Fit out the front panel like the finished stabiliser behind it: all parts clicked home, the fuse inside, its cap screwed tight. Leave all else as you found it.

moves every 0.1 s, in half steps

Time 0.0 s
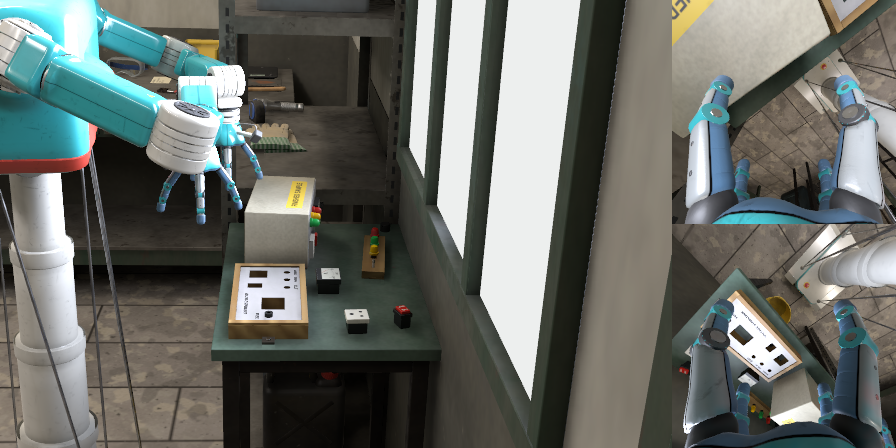C521 R435646659500600500483500599126t500427623i572500623m500572623r428500623e439592586 L438656736500600500516500401126t500573623i573500623m500427623r427500623e401603798

R498498500 L498498500
B496500495
B485500482
B471501464
L489492496 B460501449
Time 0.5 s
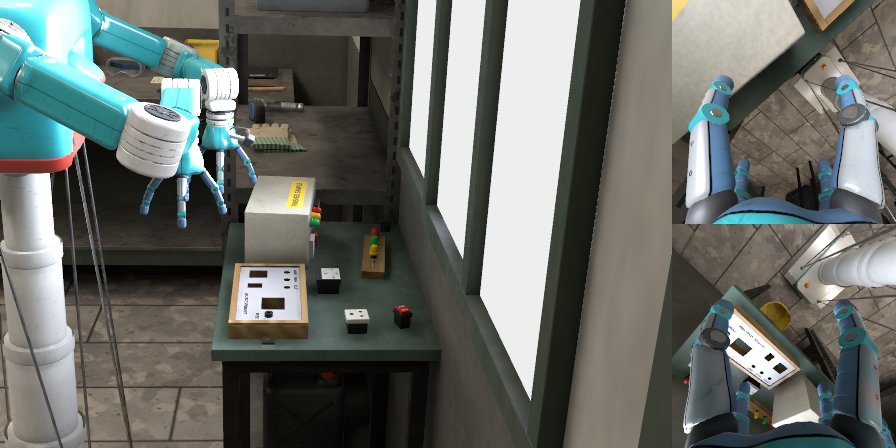C521 R425647653500600499490500599126t500427623i572500623m500572623r428500623e427592581 L433656730500600499509499400126t500573623i573500623m500427623r427500623e400603795

R488494496 B453499440
B451498433
L504500500 B453498428
B460498429
B472496441
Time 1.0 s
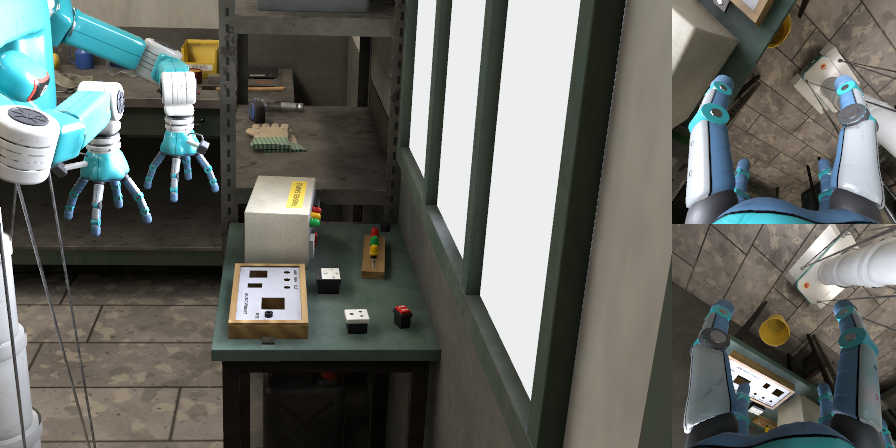C521 R394646640500600500506500600126t500427623i572500623m500572623r428500623e384592568 L415656714500600500493500400126t500573623i573500623m500427623r427500623e394603784

B485495456
B498495468
L506500500 B508495473
B517495472
B525494469
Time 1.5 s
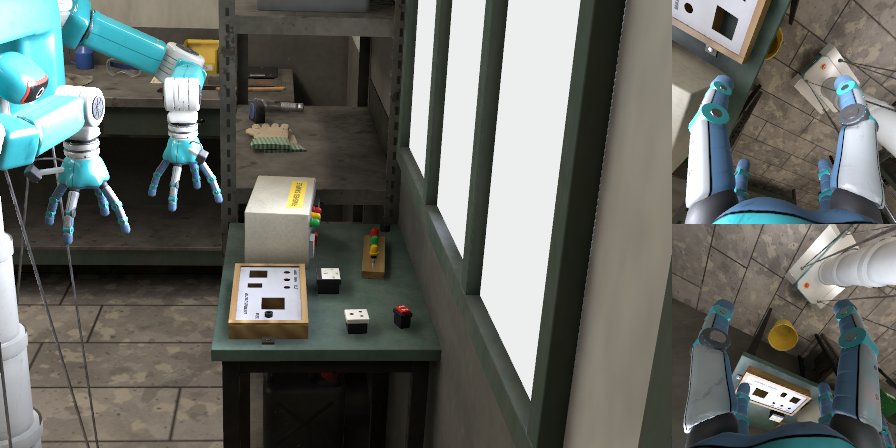C521 R390646628500600499522501598126t500427623i572500623m500572623r428500623e367592560 L422656699500600499477499403126t500573623i573500623m500427623r427500623e408603772

B532493466
B537493459
B542492452
B545490449
B546489448
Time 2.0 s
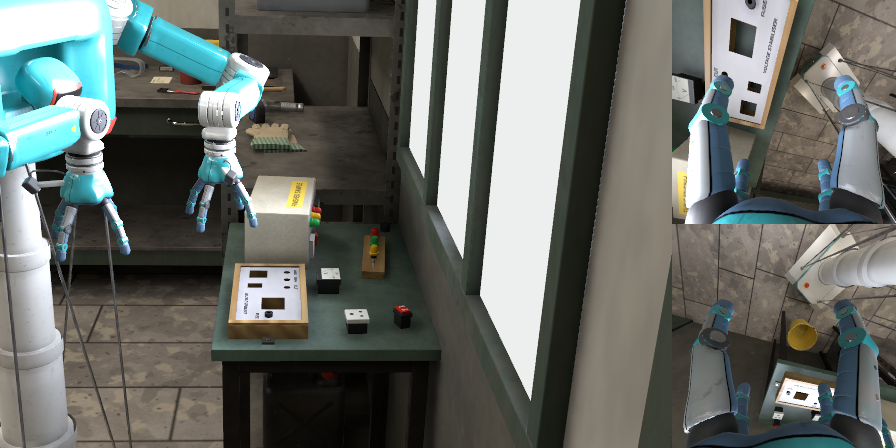C521 R396646607500600499545501590126t500427623i572500623m500572623r428500623e358592547 L445656668500600500454499411126t500573623i573500623m500427623r427500623e447603744

B546487448
B544486453
B541484461
B537482469
B530481479
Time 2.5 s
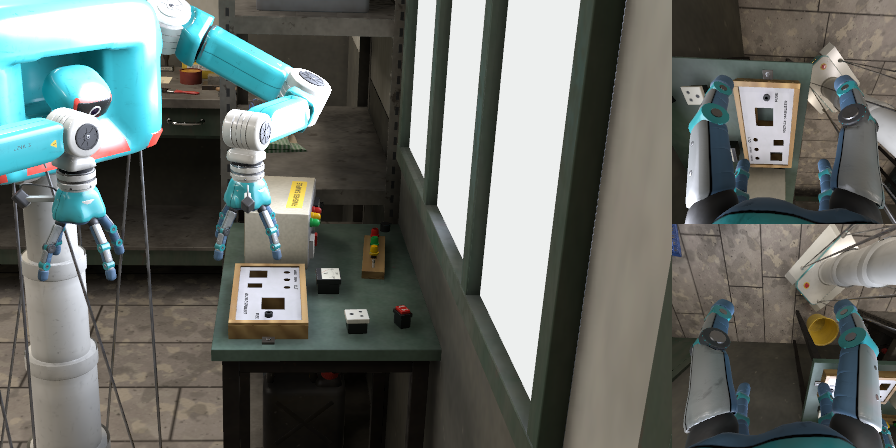C521 R398646586500600500564500576126t500427623i572500623m500572623r428500623e345592537 L460656634500600500435500424126t500573623i573500623m500427623r427500623e481603705

B522480490
B515478504
hold
R497496505 L497496505
hold
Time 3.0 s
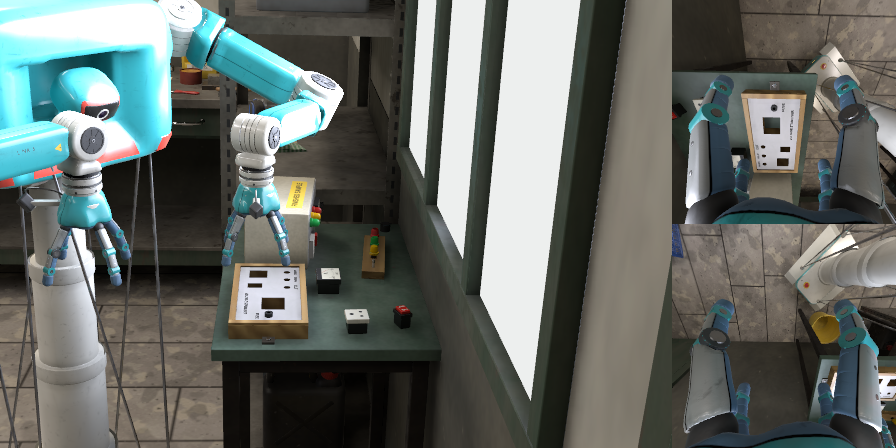C521 R402646584500600500565500576126t500427623i572500623m500572623r428500623e348592533 L463656630500600500434499425126t500573623i573500623m500427623r427500623e487603699

hold
hold
hold
hold
hold
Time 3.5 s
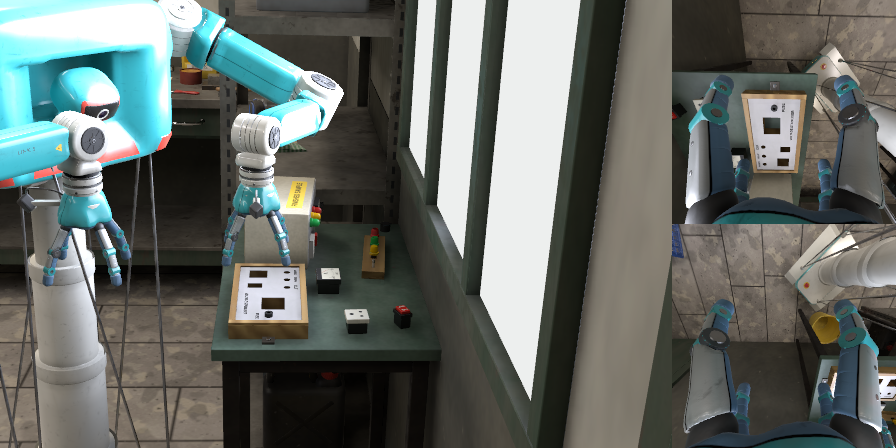C521 R402646583500600500565501576126t500427623i572500623m500572623r428500623e348592533 L463656630500600500434499425126t500573623i573500623m500427623r427500623e487603699

hold
hold
R498500501 L498500501 B500500500
R498510501e498516501 L498510501e506502498
R498528501e498536501 L498526501e509510495
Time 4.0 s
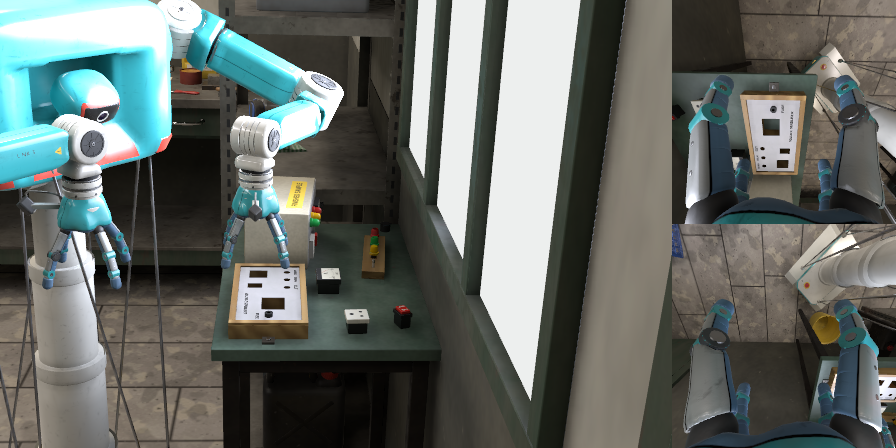C521 R402649583500600499565501576126t500427623i572500623m500572623r428500623e348593533 L463658630500600500434499425126t500573623i573500623m500427623r427500623e487603698

R498540501e500548503 L501540502e509520498
R500542500e498548501 L500544500e506526498
R498538501e500544500 L498538501e506526498
R498526501e500536500 L498526501e506520498
R498510501e500520500 Le504506499
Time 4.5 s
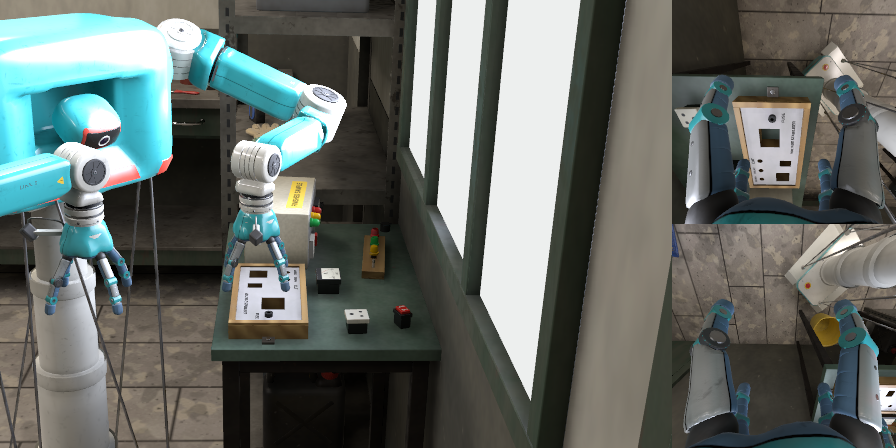C521 R402658583500600500565500576126t500427623i572500623m500572623r428500623e347606534 L463668630499600500434499425126t500573623i573500623m500427623r427500623e489609698

hold
hold
hold
hold
E502500
E518501
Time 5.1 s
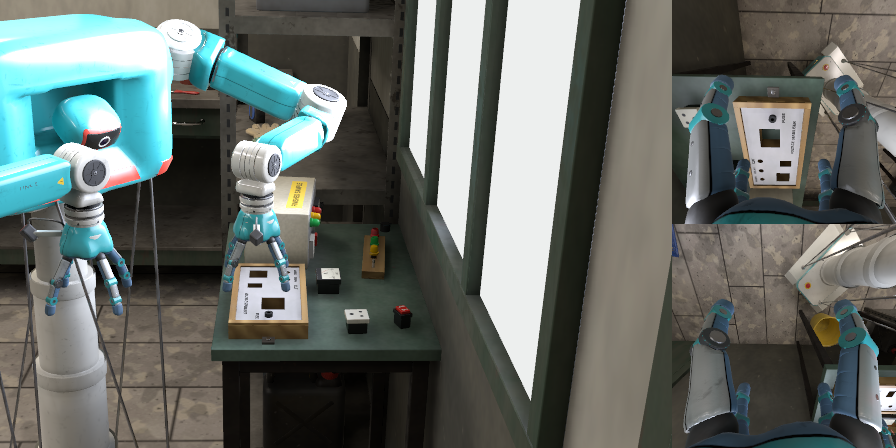C521 R402659583500600500565500576126t500427623i572500623m500572623r428500623e347606534 L463668630500600500434500425126t500573623i573500623m500427623r427500623e490609698

E547502
E580503
L498498501 E604503
E611503
E599503
